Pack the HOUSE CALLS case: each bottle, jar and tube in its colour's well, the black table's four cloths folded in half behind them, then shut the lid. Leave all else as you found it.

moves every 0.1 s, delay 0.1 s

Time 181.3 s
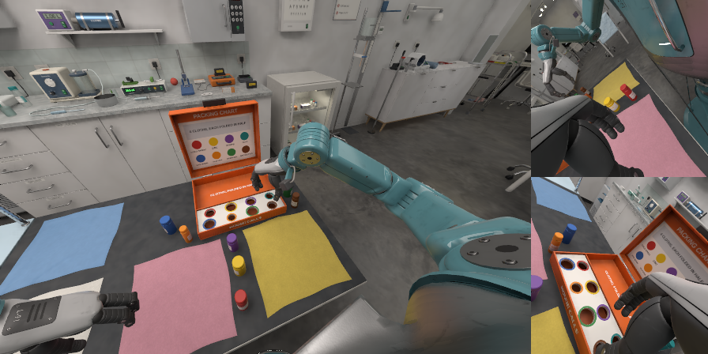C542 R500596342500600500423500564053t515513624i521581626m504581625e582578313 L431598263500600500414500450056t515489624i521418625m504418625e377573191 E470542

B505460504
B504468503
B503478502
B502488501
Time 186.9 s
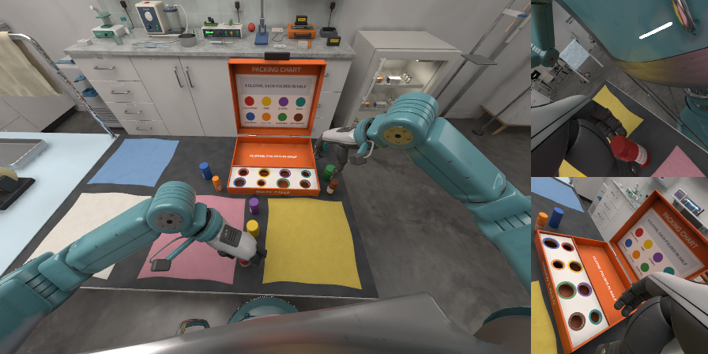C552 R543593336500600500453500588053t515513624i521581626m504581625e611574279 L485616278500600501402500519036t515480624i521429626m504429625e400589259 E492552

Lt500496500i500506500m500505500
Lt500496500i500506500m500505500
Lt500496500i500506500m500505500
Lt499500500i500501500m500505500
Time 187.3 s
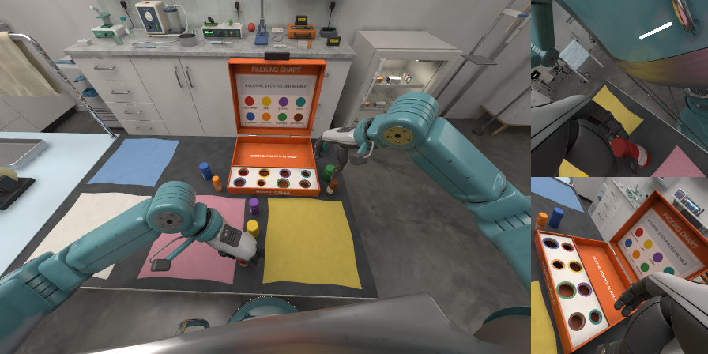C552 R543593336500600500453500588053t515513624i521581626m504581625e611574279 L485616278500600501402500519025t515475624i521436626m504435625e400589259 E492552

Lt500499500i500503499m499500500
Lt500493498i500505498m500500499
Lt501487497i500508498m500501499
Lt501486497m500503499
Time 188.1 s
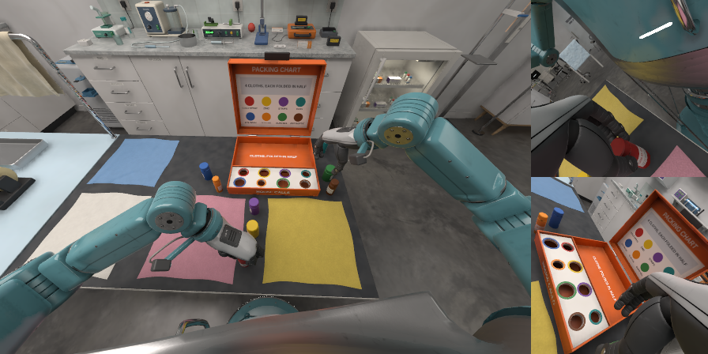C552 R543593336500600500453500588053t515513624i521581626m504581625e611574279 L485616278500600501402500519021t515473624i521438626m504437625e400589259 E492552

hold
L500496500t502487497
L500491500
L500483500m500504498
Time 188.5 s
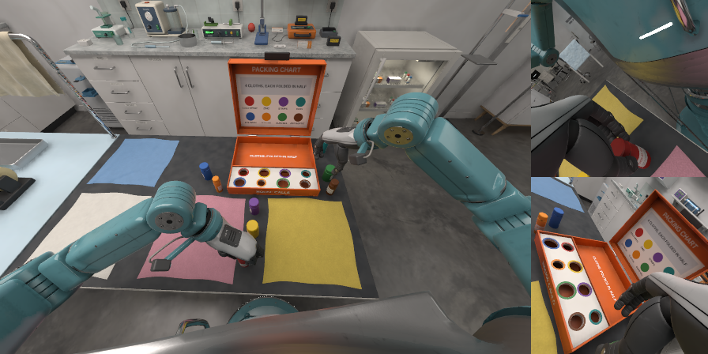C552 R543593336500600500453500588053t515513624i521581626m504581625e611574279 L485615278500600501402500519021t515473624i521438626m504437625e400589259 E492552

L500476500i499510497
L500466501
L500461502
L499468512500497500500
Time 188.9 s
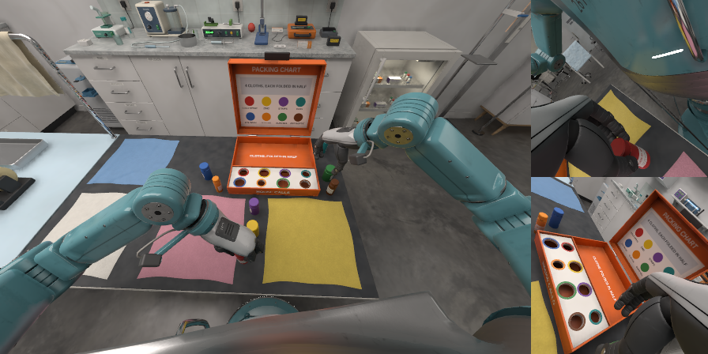C552 R543593336500600500453500588053t515513624i521581626m504581625e611574279 L485605278501600501402500519020t515473624i521438626m504438625e401586264 E492552

L498480525500493500500
L497491537499491500500
L497497543499490500500
L497500545500489500500
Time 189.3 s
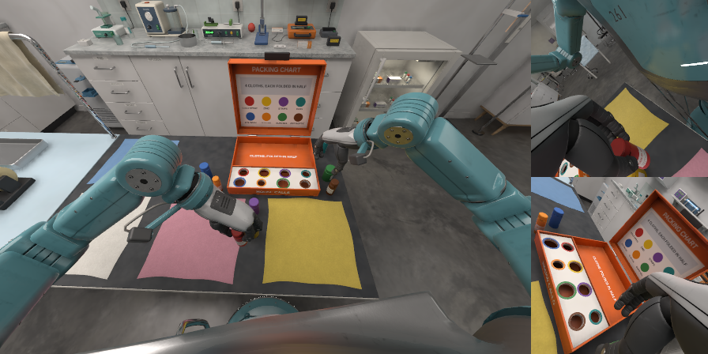C552 R543593336500600500453500588053t515513624i521581626m504581625e611574279 L485595288500600500401500511020t515473624i521438626m504438625e403581271 E492552

L496500545501489500500
L496500545501489500500
L496500545501489500500
L496500545500489500500
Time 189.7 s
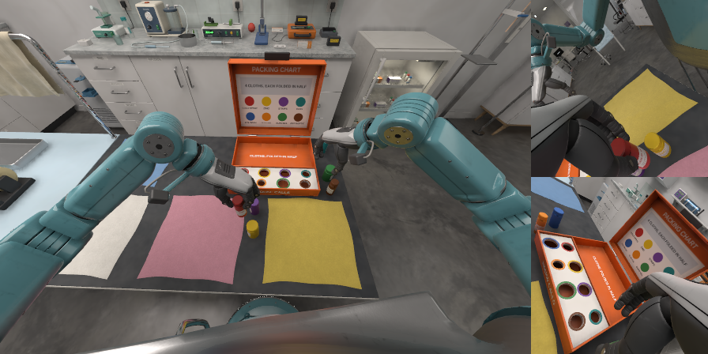C552 R543593336500600500453500588053t515513624i521581626m504581625e611574279 L483595307500600500400500496020t515473624i521438626m503438625e405578275 E492552

L497499545500489500500
L497500545501488501500
L496500545501488501500
L496500545501489500500
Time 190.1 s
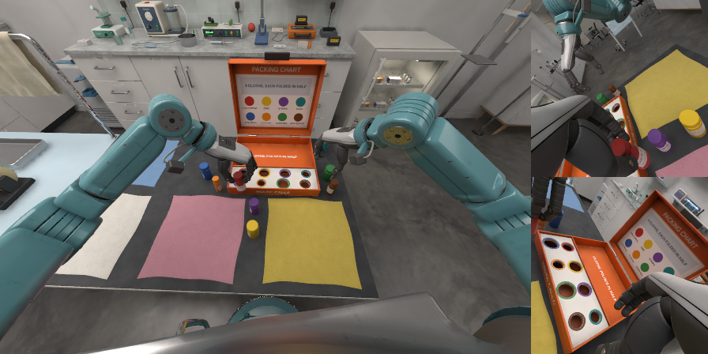C552 R543593336500600500453500588053t515513624i521581626m504581625e611574279 L482595326500600499402500479020t515473624i521438626m503438625e409574280 E492552

L496500545501489500500
L497503542501489500500
L498507536501490500500
L498515523
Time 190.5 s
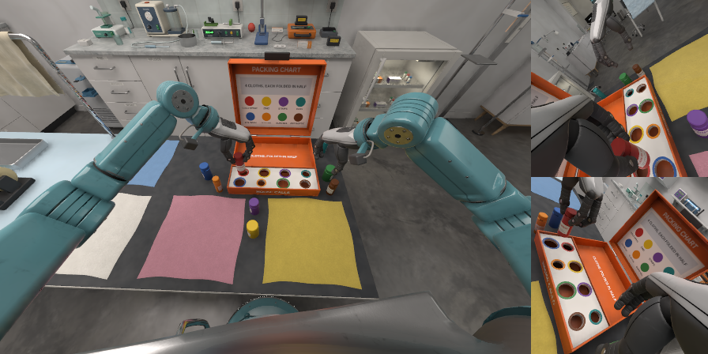C552 R543593336500600500453500588053t515513624i521581626m504581625e611574279 L480596345500600499407500464020t515473624i521438626m503438625e416570285 E492552

L499520510
L500518502
L500512500
L500506500
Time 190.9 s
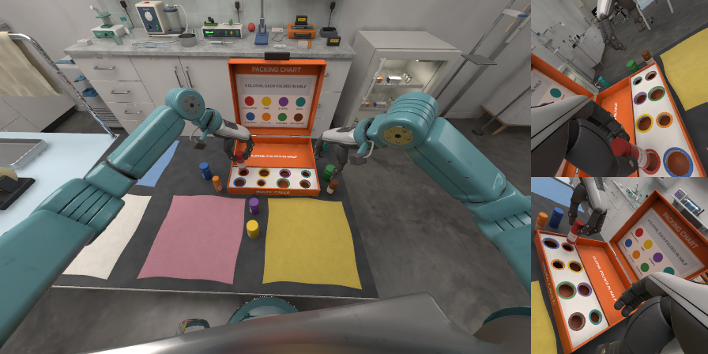C552 R543593336500600500453500588053t515513624i521581626m504581625e611574279 L479603351500600500409500459020t515473624i521438626m503438625e419571286 E492552

hold
hold
hold
L501501500
L501503500499500501500
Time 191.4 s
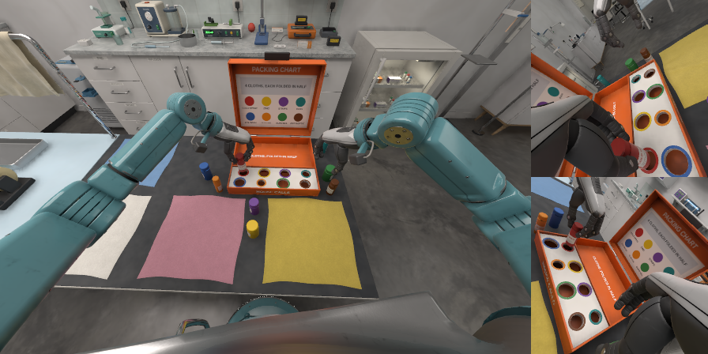C552 R543593336500600500453500588053t515513624i521581626m504581625e611574279 L479604351500600500409500459020t515473624i521438626m503438625e419572286 E492552

L502504499498500502500
L503503499498500503500
L502504500
L501505500
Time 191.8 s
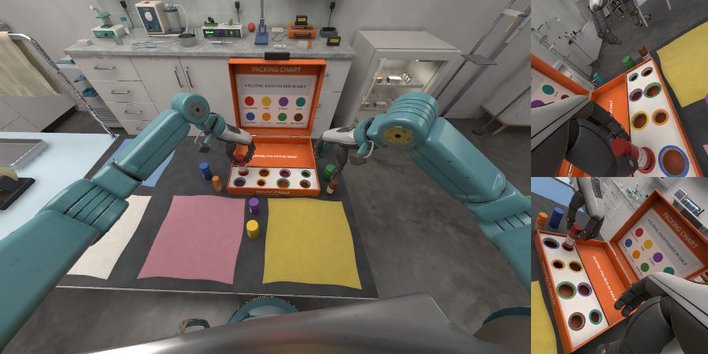C552 R543593336500600500453500588053t515513624i521581626m504581625e611574279 L480606351497600498409496459020t515473624i521438626m503438625e420571286 E492552

L500506500
L500505500
L500505500
L500505500
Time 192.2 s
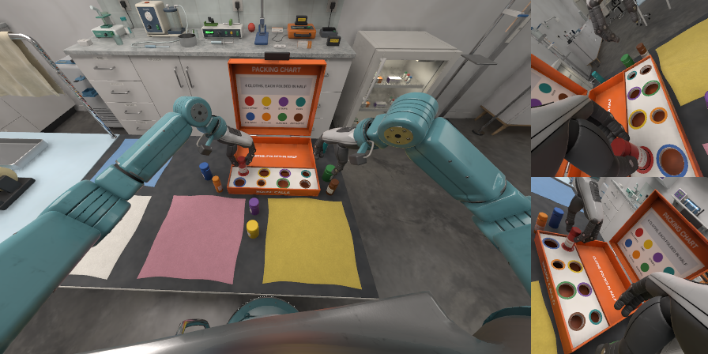C552 R543593336500600500453500588053t515513624i521581626m504581625e611574279 L480608351497600498409496459020t515473624i521438626m503438625e421572286 E492552

L500505500
L500505500
L500505500
L500505500
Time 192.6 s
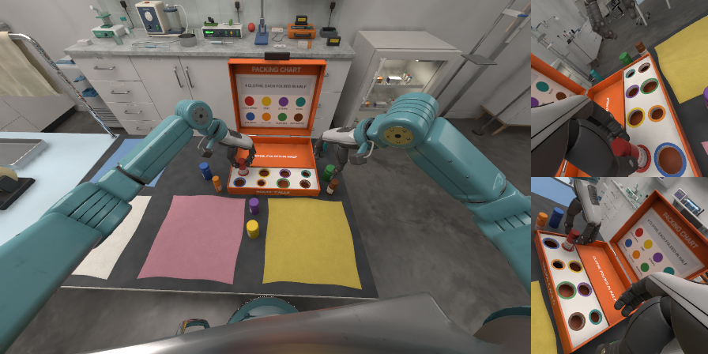C552 R543593336500600500453500588053t515513624i521581626m504581625e611574279 L480610351497600498409496459020t515473624i521438626m503438625e421573286 E492552

L500505500
L500505500
L500505500
L500505500
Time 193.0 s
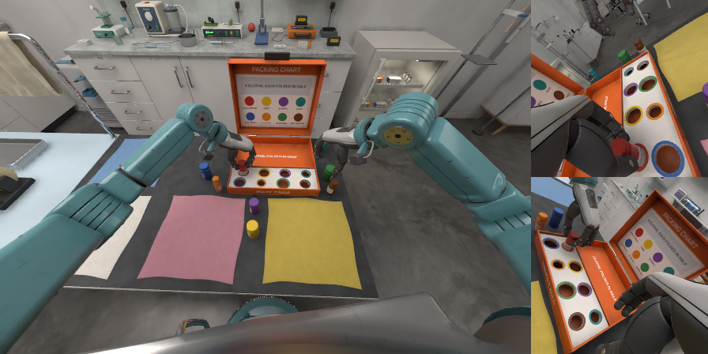C552 R543593336500600500453500588053t515513624i521581626m504581625e611574279 L480612351497600498409496459020t515473624i521438626m503438625e421574285 E492552

L500505500
L500505500
L500504500
hold
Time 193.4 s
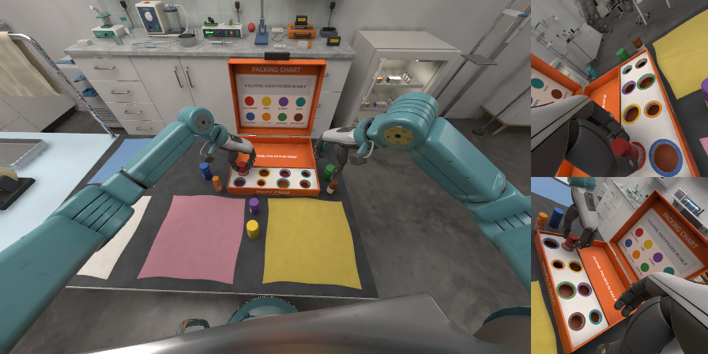C552 R543593336500600500453500588053t515513624i521581626m504581625e611574279 L480614351497600498409496459020t515473624i521439626m504438625e422574285 E492552

hold
Lt501493499i500505499m500501500
Lt500499500i500500501m500500501
Lt500501500i500499500m500499500
Lt500501500i500498500m500498500
Lt500502500i500498499m500498499
Lt500503500i500497500m500497500
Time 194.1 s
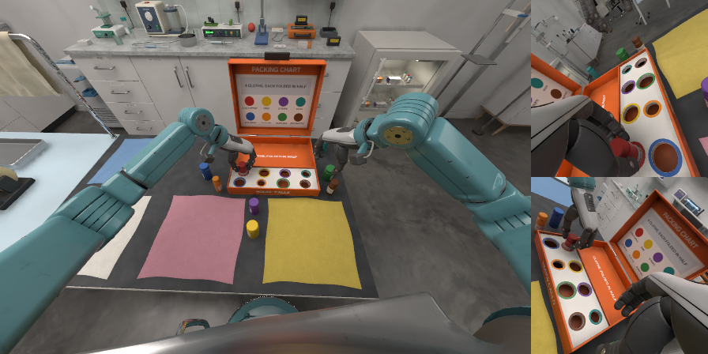C552 R543593336500600500453500588053t515513624i521581626m504581625e611574279 L480615351497600498409496459024t515475625i521436626m503436625e422575285 E492552

Lt500508500i500489499m500491500
Li500489500m500490501
Lt500503499
Lt500501500i500497500m501497500
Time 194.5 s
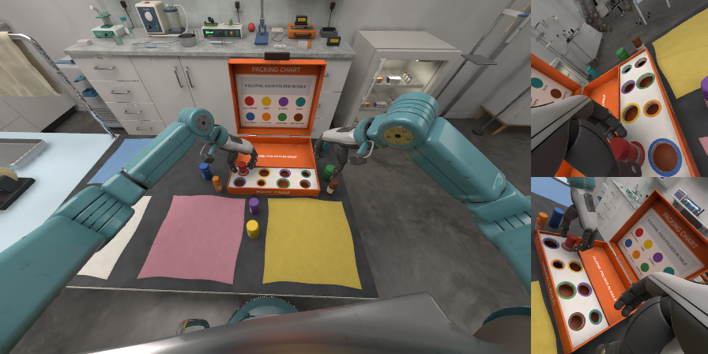C552 R543593336500600500453500588053t515513624i521581626m504581625e611574279 L480615351497600498409496459041t515482625i521426626m503427625e422575285 E492552

Lt500499500
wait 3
L500497500t500505500i500495500m500494500
L500492500t500508500i500492500m500491500
L500484500m500493500
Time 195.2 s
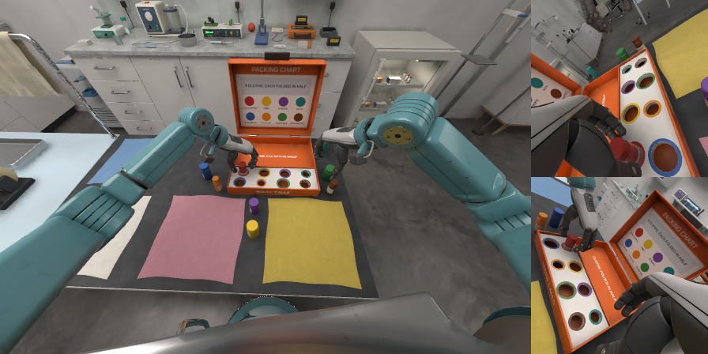C552 R543593336500600500453500588053t515513624i521581626m504581625e611574279 L480614351497600498409496459044t515482624i521424626m504424625e422574285 E492552

L501478498
L502479488500502500500
L504484477500504500500
L506491466500506499500
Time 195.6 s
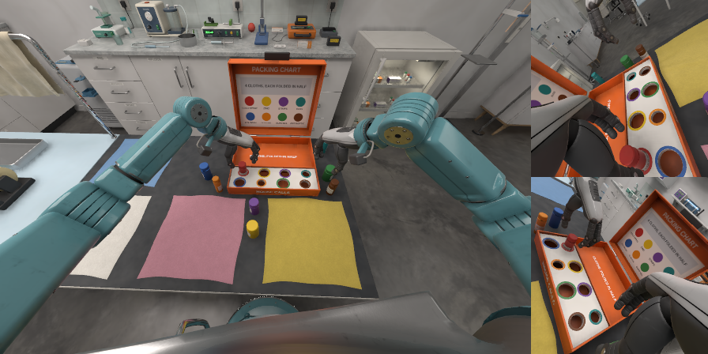C552 R543593336500600500453500588053t515513624i521581626m504581625e611574279 L481607349497600498408496460057t515489624i521417626m504417625e420572285 E492552

L508497460500508499500
L509500458500508499500
L509500457499508499500
L508500457499508499500
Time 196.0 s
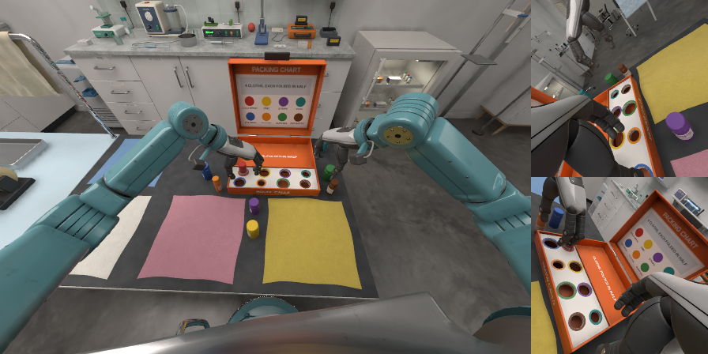C552 R543593336500600500453500588053t515513624i521581626m504581625e611574279 L484604333498600500405498470057t515489624i521417626m504417625e414577280 E492552

L508501457499509500500
L509501457500509500500
L509500458500508499500
L508501459499508499500
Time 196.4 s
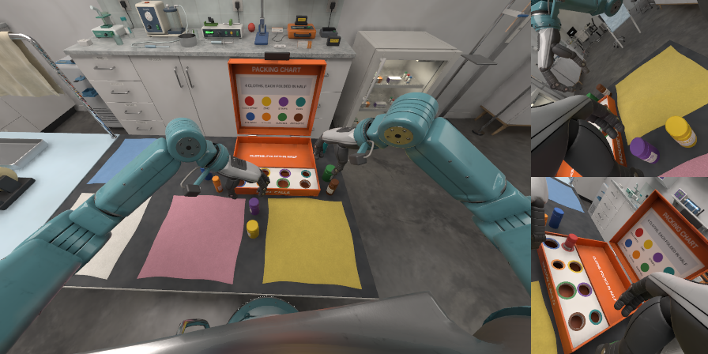C552 R543593336500600500453500588053t515513624i521581626m504581625e611574279 L487604315498600500402498482057t515489624i521417626m504417625e410581275 E492552

L507503462499508499500
L505509473
L503514486500503499500
L501514495
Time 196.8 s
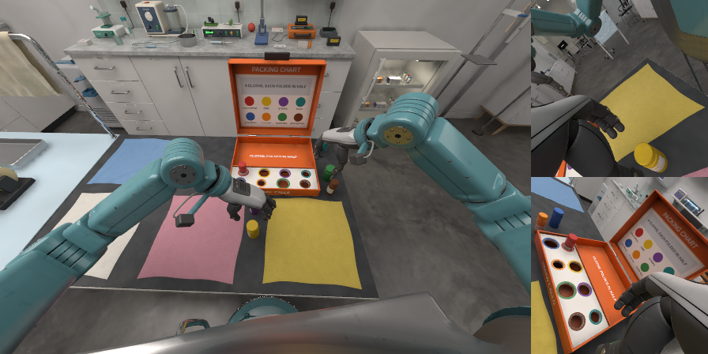C552 R543593336500600500453500588053t515513624i521581626m504581625e611574279 L490606300500600500400500491057t515489624i521417626m504417625e408585270 E492552

L500511499
L500506500
hold
hold
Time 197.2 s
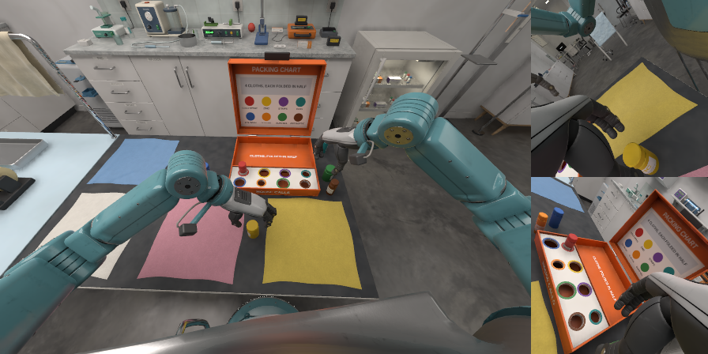C552 R543593336500600500453500588053t515513624i521581626m504581625e611574279 L491610298500600500400500493057t515489624i521417626m504417625e408587268 E492552

hold
L500506500
L499511500
L499514500
L499513500500500501500
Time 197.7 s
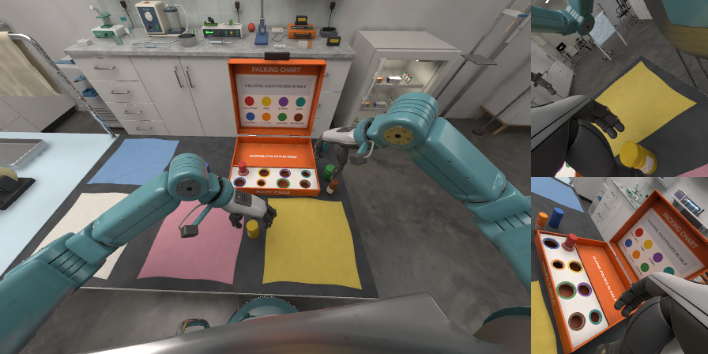C552 R543593336500600500453500588053t515513624i521581626m504581625e611574279 L491613298500600500400500493057t515489624i521417626m504417625e407588267 E492552

L500509500
hold
hold
hold
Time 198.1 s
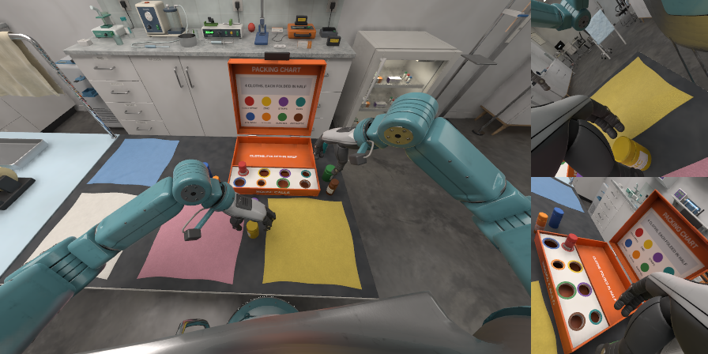C552 R543593336500600500453500588053t515513624i521581626m504581625e611574279 L490617298499600500400499493057t515489624i521417626m504417625e407589266 E492552

Lt500494500i500505500m500505500
hold
Lm500505500
Lt500496500i500505500m500505500
Lt500496500i500506500m500505500
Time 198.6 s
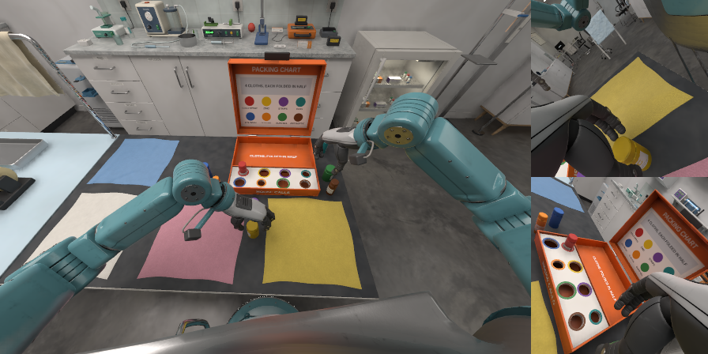C552 R543593336500600500453500588053t515513624i521581626m504581625e611574279 L491617298499600500400499493047t515484624i521422626m504422625e407589266 E492552

Lt500496500i500506500m500505500
Lt500496500i500506500m500505500
Lt500496500i500506500m500505500
Lt500496500i500507500m500505500
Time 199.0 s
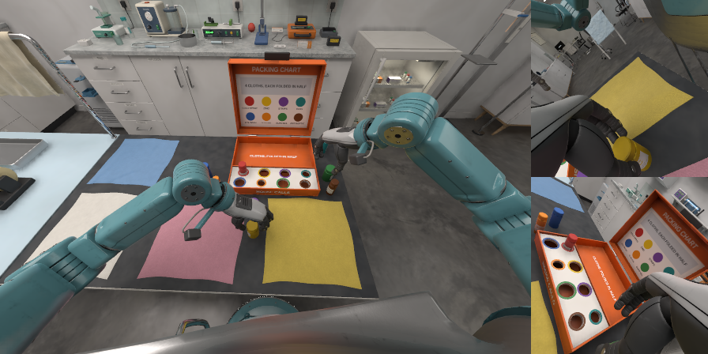C552 R543593336500600500453500588053t515513624i521581626m504581625e611574279 L491617298499600500400499493035t515479624i521429626m504429625e407589266 E492552

Lt500496500i500507500m500505500
Lt500495500i500507500m500505500
Lt499500500i500501499m500505500
Lt500498500i500504499m500501500
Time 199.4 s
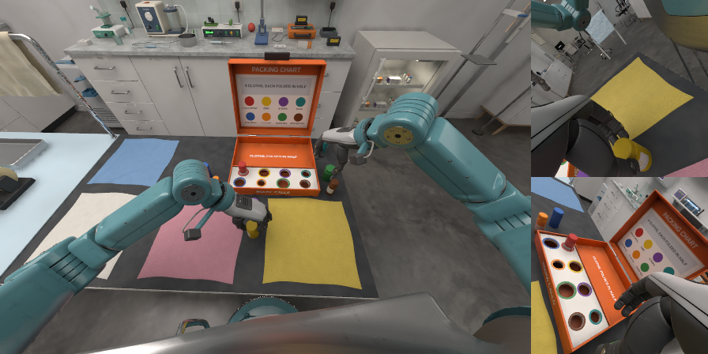C552 R543593336500600500453500588053t515513624i521581626m504581625e611574279 L491616298499600500400499493027t515477625i521435626m504434626e407589266 E492552

Lt500492498i500507498m500501499
Lt501487497i499509498m500502499
Lm500502499
Lt501489498m500503499
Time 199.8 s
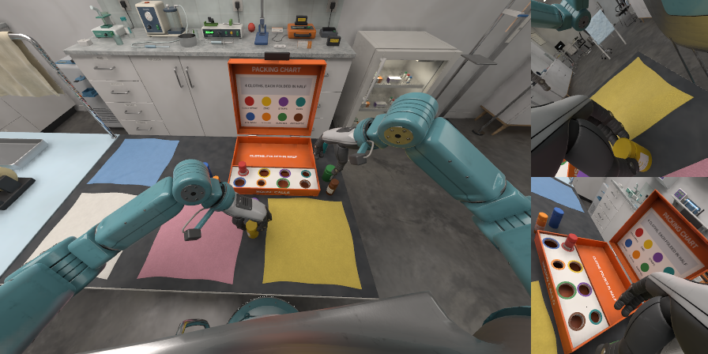C552 R543593336500600500453500588053t515513624i521581626m504581625e611574279 L491616298499600500400499493026t515476624i521436626m504435625e407589266 E492552

hold
hold
L500496500i500509498
L500492500t501489497
L500484500t501488497
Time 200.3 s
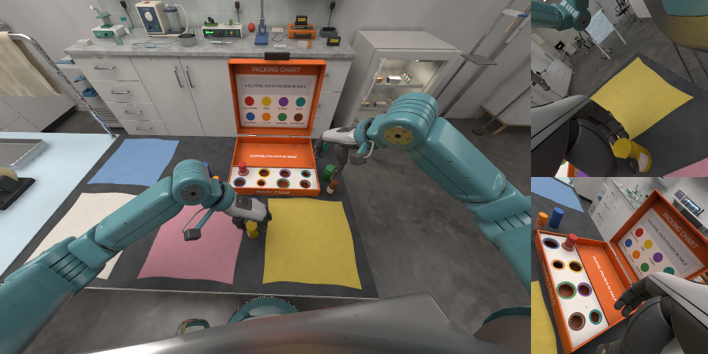C552 R543593336500600500453500588053t515513624i521581626m504581625e611574279 L490616298499600500400499493026t515476625i521436626m504435625e407589266 E492552

L500476500i499509497
L500466501i499510497
L500462503m500504498
L502469513t502487497
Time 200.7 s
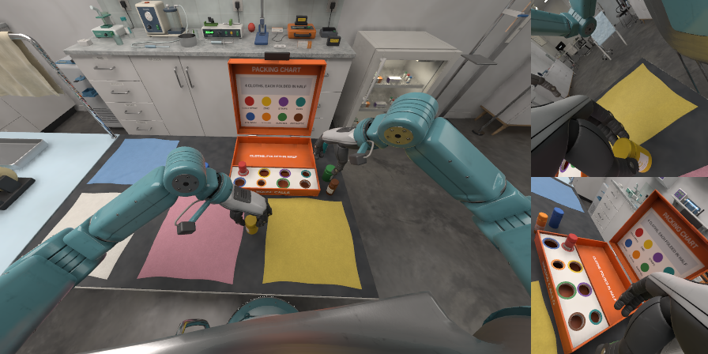C552 R543593336500600500453500588053t515513624i521581626m504581625e611574279 L490606298499600500400499493025t515476624i521436626m504435625e408585270 E492552

L504480524
L505490535
L506497541t501486497i499511497
L506500543500500499500
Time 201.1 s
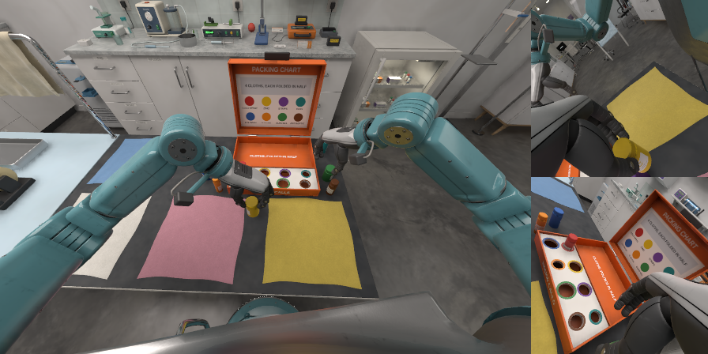C552 R543593336500600500453500588053t515513624i521581626m504581625e611574279 L492597308499600500400499493025t515476624i521436626m504435625e412579278 E492552

L507500543
L507500544
L506500544
L506500544
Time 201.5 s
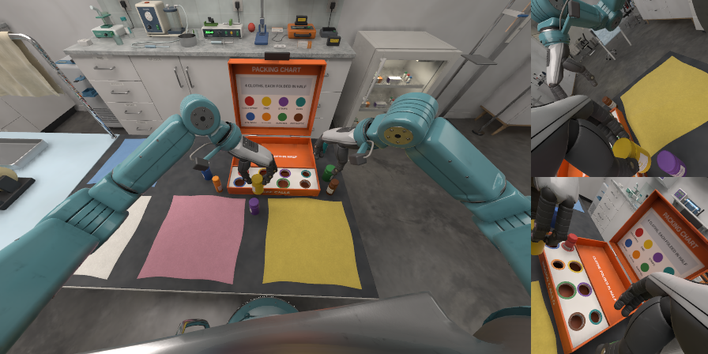C552 R543593336500600500453500588053t515513624i521581626m504581625e611574279 L495597326500600499400500493025t515476624i521436626m504435625e420574285 E492552

L506500543
L506503541
L505507536
L504514523
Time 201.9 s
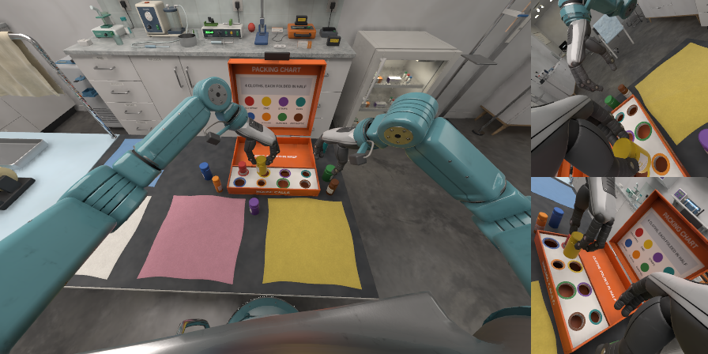C552 R543593336500600500453500588053t515513624i521581626m504581625e611574279 L497597344500600499400500493025t515476624i521436626m504435625e432566291 E492552

L502519511
L500518503
L499512501
L500506500
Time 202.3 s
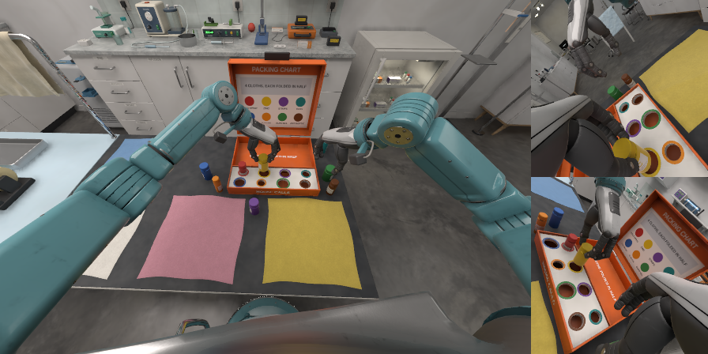C552 R543593336500600500453500588053t515513624i521581626m504581625e611574279 L498604350500600499400500493025t515476624i521436626m504435625e438564292 E492552

hold
hold
hold
hold
L501501500499500500500
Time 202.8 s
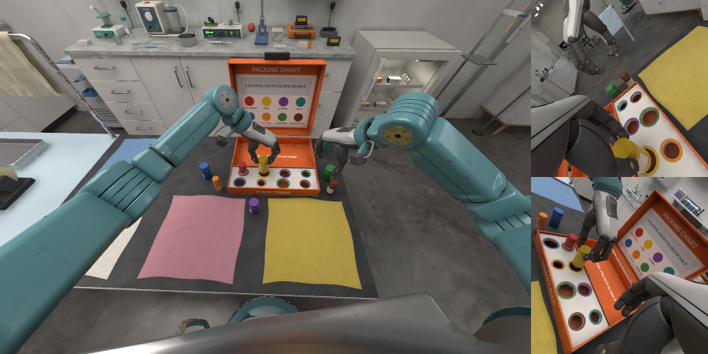C552 R543593336500600500453500588053t515513624i521581626m504581625e611574279 L498605350500600500400500493025t515476624i521436626m504435625e438565292 E492552

L501503499499500501500e500496502
L502503499498500501500e501493503
L502503500498500501500e502494502
L501504500e502496501
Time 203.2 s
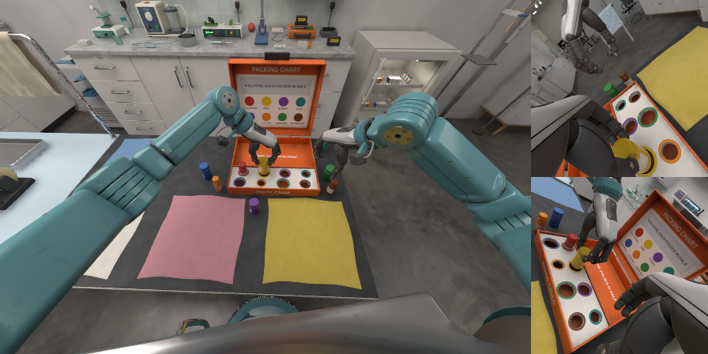C552 R543593336500600500453500588053t515513624i521581626m504581625e611574279 L499606350499600497400499493025t515476624i521436626m504435625e438564292 E492552

L501505500e500498501
L500506500e499499500
L500506500e499500500
L500506500e499500500
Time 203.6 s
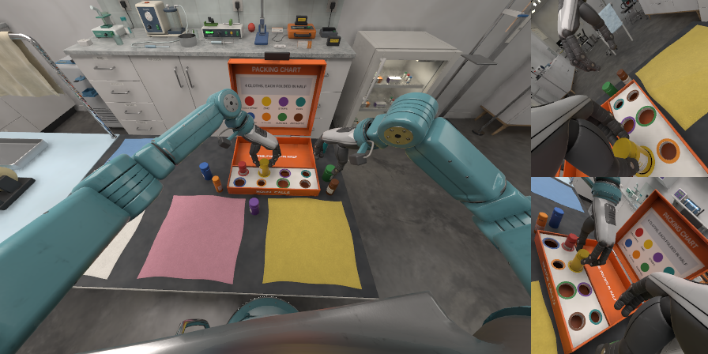C552 R543593336500600500453500588053t515513624i521581626m504581625e611574279 L499609350499600497400498493025t515476624i521436626m504435625e439562293 E492552

L500505500
L500505500
L500506500
L500506500
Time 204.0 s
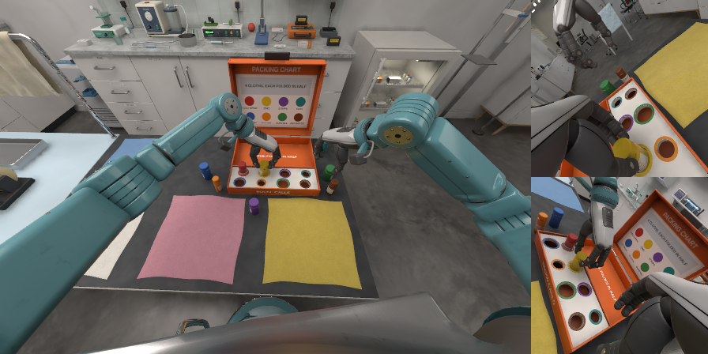C552 R543593336500600500453500588053t515513624i521581626m504581625e611574279 L499611350499600497400499493025t515476624i521436626m504435625e438563293 E492552

L500506500
L500506500e500498500
L500505500e499497501
L500505500
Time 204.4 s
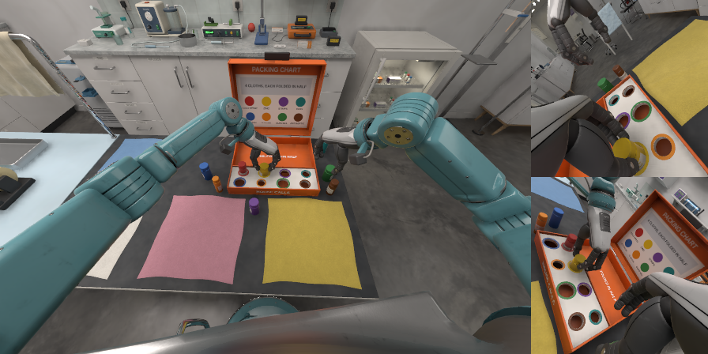C552 R543593336500600500453500588053t515513624i521581626m504581625e611574279 L499614350499600497400498493025t515476624i521436626m504435625e439563293 E492552

L500506500
hold
hold
hold
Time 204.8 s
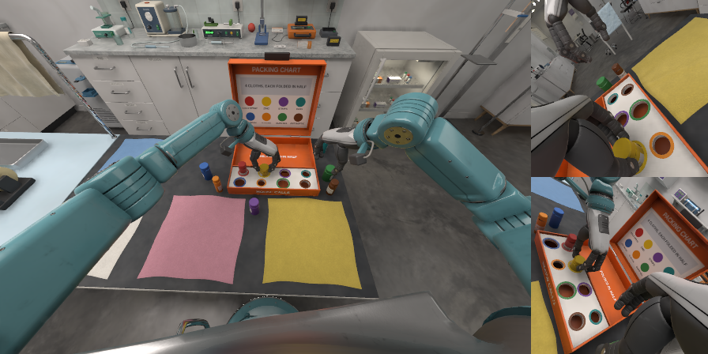C552 R543593336500600500453500588053t515513624i521581626m504581625e611574279 L499615350499600497400499493025t515476624i521436626m504435625e439563293 E492552

Lt501489498i500508498m500502500
Lt500496499i500503499m500501500
Lt500501500i500499500m500499500
Lt500501500i500499500
Lt500502500i500498500m500498500
Lt500502500i500498500m500497500
Lt500505500i499493500m500494500
Lt500507500i499488499m500491500
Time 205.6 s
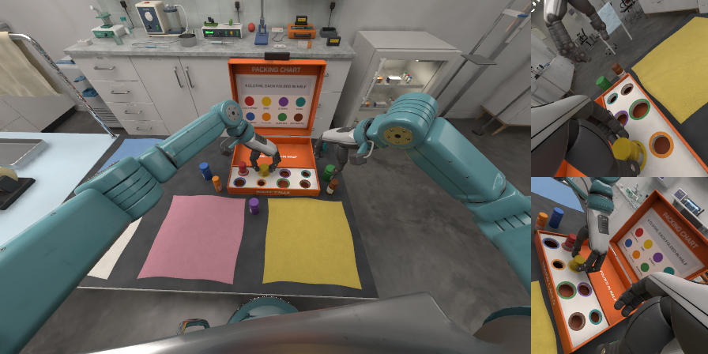C552 R543593336500600500453500588053t515513624i521581626m504581625e611574279 L499615350499600497400498493031t515479624i521433626m504432625e439563293 E492552

L500500500t500504500i500491499
Lt500501500
hold
hold
Li500501500
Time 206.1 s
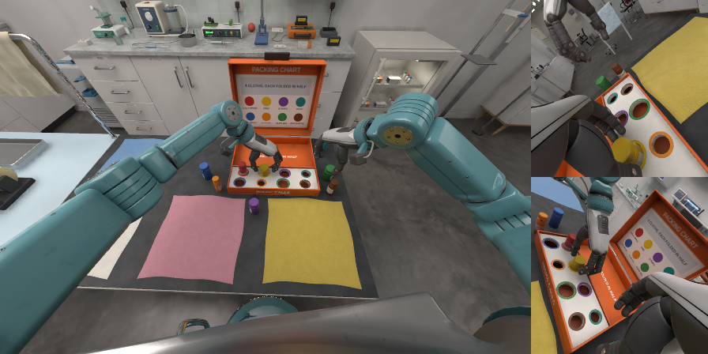C552 R543593336500600500453500588053t515513624i521581626m504581625e611574279 L499615350499600497400498493044t515483624i521424625m504424625e439563293 E492552

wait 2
L500496500t500504500i500495500m500495500
L500492500
L500484500t500504500
L499478500
L493474500
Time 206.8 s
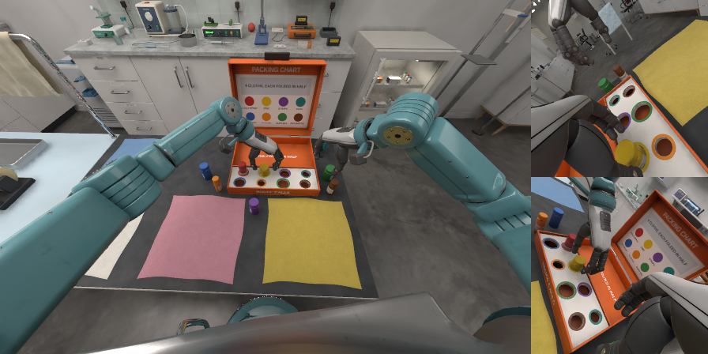C552 R543593336500600500453500588053t515513624i521581626m504581625e611574279 L499612350499600497400499493052t515487624i521419625m504419625e438562293 E492552

L484476500500499500500
L472485501500498500500
L462495501500498500500
L457501501500498500500
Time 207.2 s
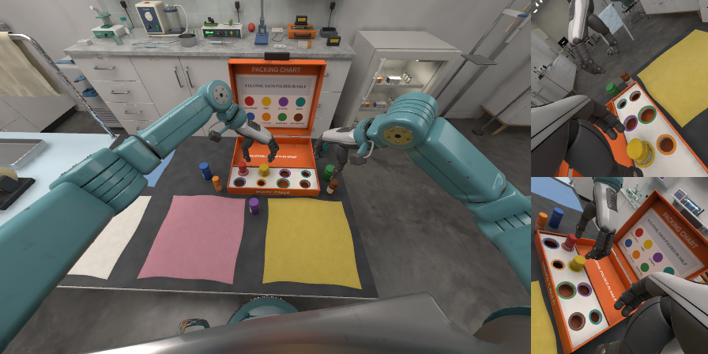C552 R543593336500600500453500588053t515513624i521581626m504581625e611574279 L492603350499600498400498491054t515487624i521419625m504419625e431560293 E492552

L456502501501498499500e467502492
L456502501
L456501501500498500500
L457501501500498500500
